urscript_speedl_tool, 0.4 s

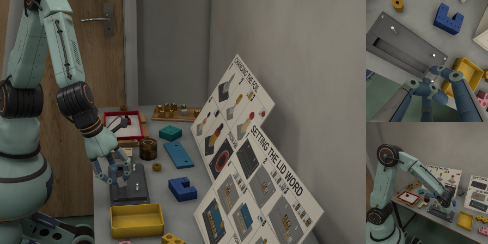R -163 828 1431, 40 91 6, 20 -3 -98, 25, tips 0 28 102, 16 8 148, -14 7 147. Base. Camera 901, 1 42 91, 100 -1 0

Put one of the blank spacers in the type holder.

speedl(in_tool([-0.003, 0.001, 0.007, 0.00, 0.00, 0.00]), a=5)
rq_move(237)
set_thumb([0.000, 0.000, 0.000])
set_index([0.000, 0.000, 0.000])
set_middle([0.000, 0.000, 0.000])
set_base([0.000, 0.000, 0.000])
